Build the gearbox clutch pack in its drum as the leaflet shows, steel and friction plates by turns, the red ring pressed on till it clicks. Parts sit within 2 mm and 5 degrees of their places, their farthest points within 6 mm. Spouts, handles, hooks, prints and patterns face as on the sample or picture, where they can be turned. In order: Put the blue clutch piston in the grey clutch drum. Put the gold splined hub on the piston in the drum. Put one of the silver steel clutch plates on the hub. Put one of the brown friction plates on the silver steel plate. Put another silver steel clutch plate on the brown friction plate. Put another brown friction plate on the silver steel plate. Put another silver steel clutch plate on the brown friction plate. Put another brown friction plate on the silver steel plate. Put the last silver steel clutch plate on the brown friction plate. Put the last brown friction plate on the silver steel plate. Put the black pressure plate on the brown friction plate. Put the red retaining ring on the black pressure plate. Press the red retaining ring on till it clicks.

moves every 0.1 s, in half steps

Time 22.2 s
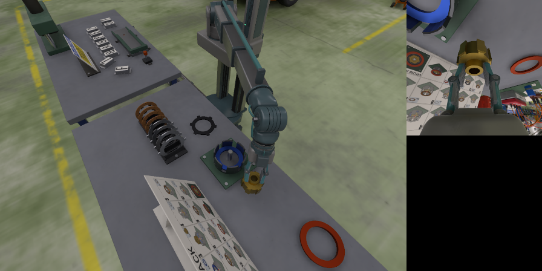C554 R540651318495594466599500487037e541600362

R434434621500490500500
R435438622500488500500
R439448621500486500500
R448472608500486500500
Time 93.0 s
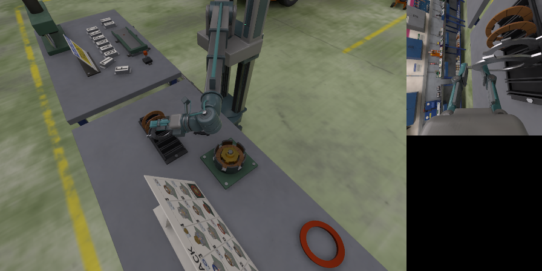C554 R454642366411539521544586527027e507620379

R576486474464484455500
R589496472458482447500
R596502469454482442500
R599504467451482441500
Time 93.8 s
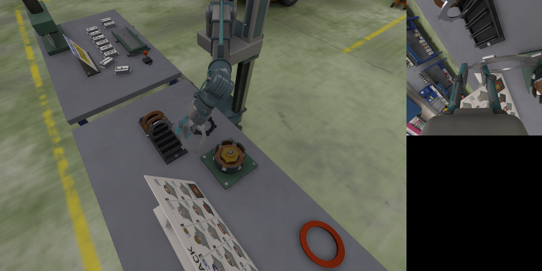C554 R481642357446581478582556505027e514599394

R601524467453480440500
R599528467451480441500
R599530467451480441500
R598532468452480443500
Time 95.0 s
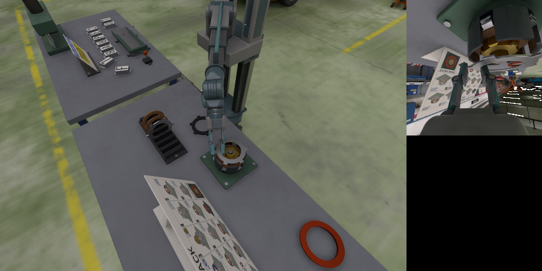C554 R512657347506572431600501510027e511617411

hold
hold
hold
R498508501499500498500
R498516501499502498500
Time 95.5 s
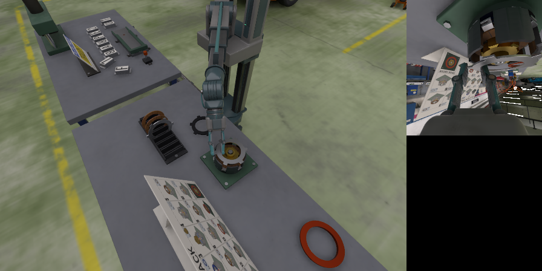C554 R512658346507572431600500510027e510617411

R498522501
R500520500
R500514500
hold
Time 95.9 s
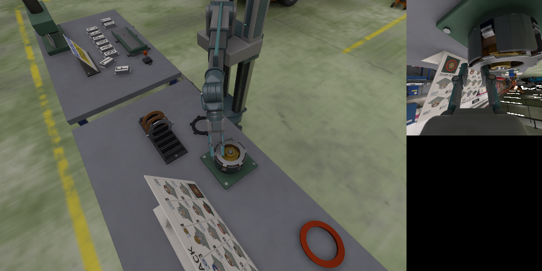C554 R512661347506572431600500509027e510620411

hold
hold
hold
R500500500499500498510
R500500500499500498507
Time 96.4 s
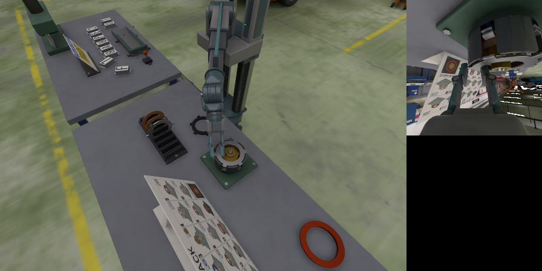C554 R512661346506572431600500509027e510621411

hold
hold
hold
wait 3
R500484500
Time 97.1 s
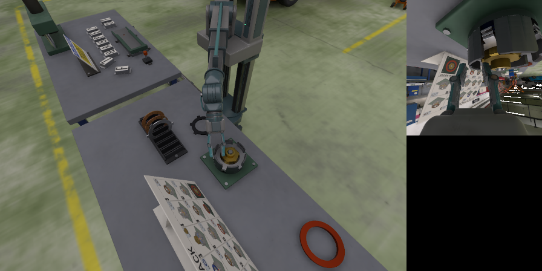C554 R512661346507571430600499509034e510621411

R495464504
R482438519498500492500
R465418538495498485500
R446406560493496475500
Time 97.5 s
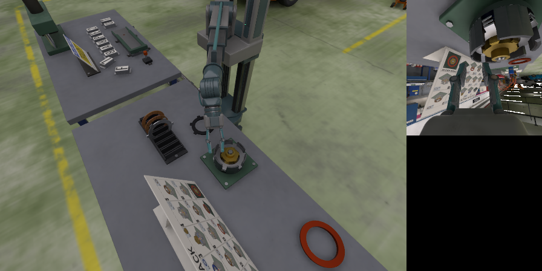C554 R509654349509571430600496509034e507615413

R431402576490494469500
R423402586489494466500
R420402590488494464500
R417402591487494462500
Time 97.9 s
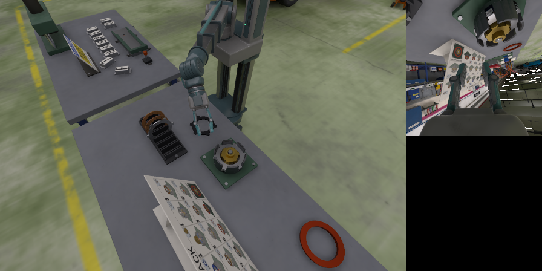C554 R499639361522564427597480512034e492605427

R415404592486494460500
R409414595487492458500
R404426597487492458500
R396448599486492456500
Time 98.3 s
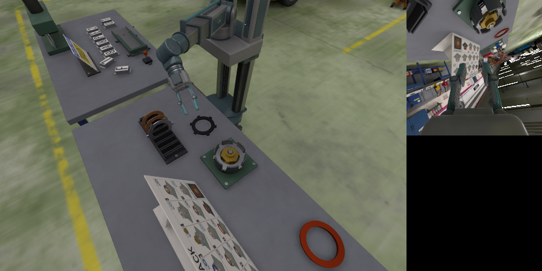C554 R485625375538553424590461518034e473599441

R389472599485492454500
R385502595484492455500
R385528590484494457500
R387556581485494458500
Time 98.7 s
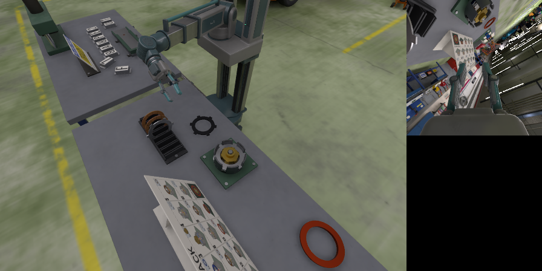C554 R468624390552536422578442525034e452606455

R393578574487494462500
R398594565488494464500
R402604560489494466500
R405608557489494467500
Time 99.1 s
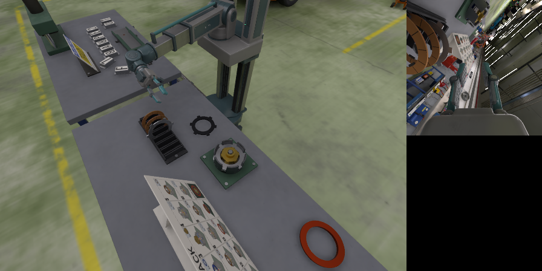C554 R452636401560519422564430532034e434625464

R410606553490494469500
R425600539492496473500
R447590524494496478500
R474570505
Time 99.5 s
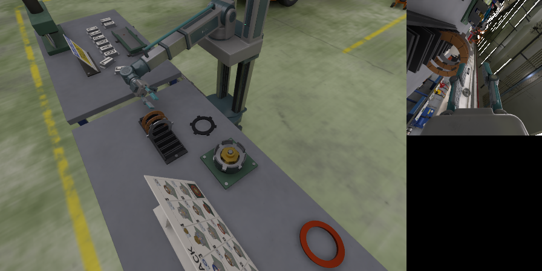C554 R439652407564506423552423537034e421645468

R494548492498498492500
R504526489
hold
hold
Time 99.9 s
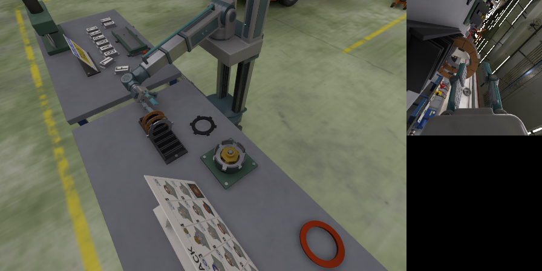C554 R439658406564503424548421538034e420651467

hold
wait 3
R505498491503500501500
R510498484503502501500
R517498475503502503500
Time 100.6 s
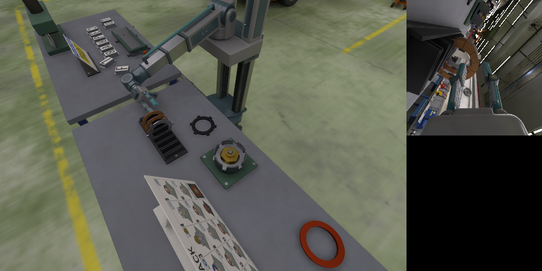C554 R439658406564504423549421537034e421651466

R523500469
R522500470
R518500476
R511500486502500499500
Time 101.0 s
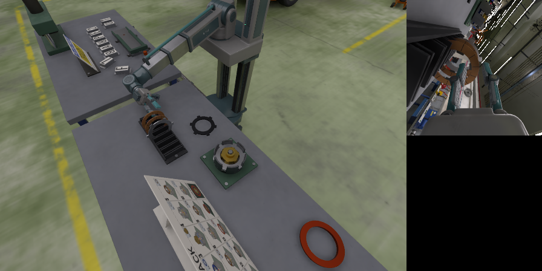C554 R443658401564505423550421536034e423650462

hold
hold
hold
hold
R500500500500500500466
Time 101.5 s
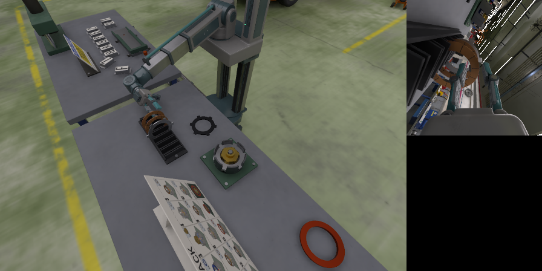C554 R443658400564506423549421535034e424650462

hold
hold
hold
hold
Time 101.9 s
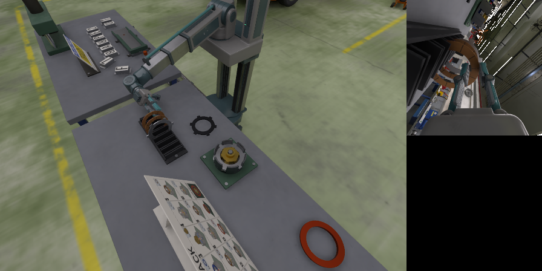C554 R443658400564506423549421535021e424650462

hold
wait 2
R500482500
R502462499
R502430499501500502500
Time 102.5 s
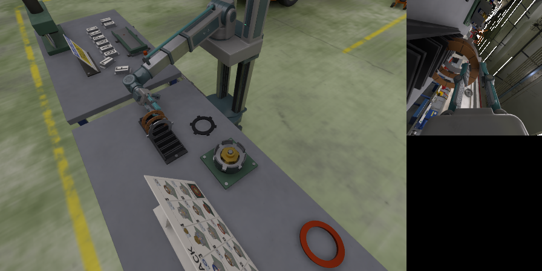C554 R443656400564506423549421535021e424648462

R508406498502498504500
R524388491507494515500
R543382484513486527500
R564378477520480539500
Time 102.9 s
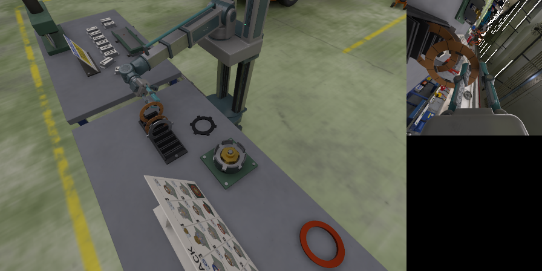C554 R446641399565512425553423534021e426632460

R576374474524476548500
R588376471527474554500
R594382465529472559500
R608406457530470561500
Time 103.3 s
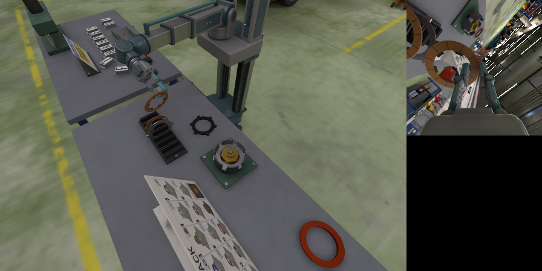C554 R459622395567540438568435532021e436603450

R619432447534468564500
R630468438533468562500
R635496434532470560500
R633524430530472556500
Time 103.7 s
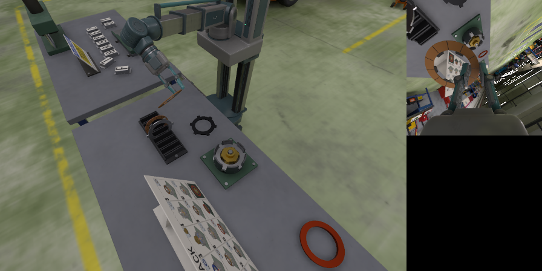C554 R478615386558570459581454535021e456581431

R631544431528474555500
R627560431526474552500
R625572431524476548500
R620580431524478546500
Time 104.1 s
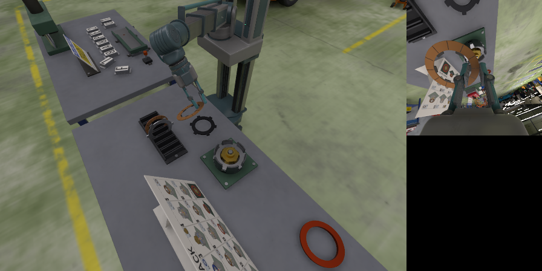C554 R497623375540589477587472541021e481579411

R618584432523478545500
R618584432522478543500
R618584432522478543500
R617584433522480543500
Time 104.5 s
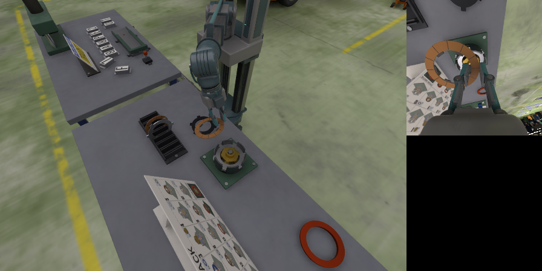C554 R516636365520598492586487549021e507585393

R611584436521480541500
R598582444518484534500
R578580455513486527500
R550570470508492518500
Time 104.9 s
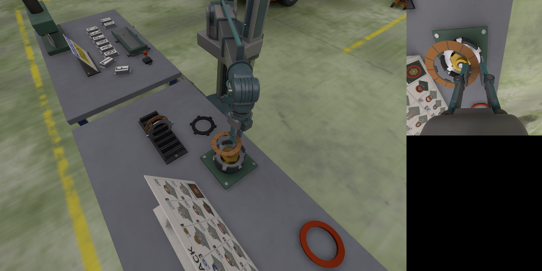C554 R531649356500600504583498556021e530595378

R528556485
hold
R504518498
hold
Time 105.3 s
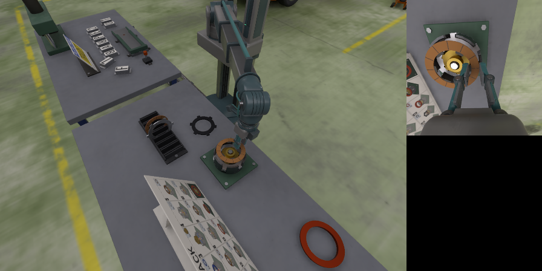C554 R535656354496600506582500557021e536601375

hold
hold
hold
R500508500501498502500
R498514501503498501500
